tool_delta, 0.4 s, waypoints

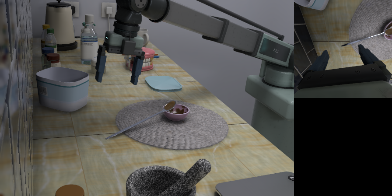R -62 329 955, -14 99 -6, 90 15 40, 94. Camera 1397, 2 37 93, 100 -6 0

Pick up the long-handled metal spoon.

R491503527501498542460
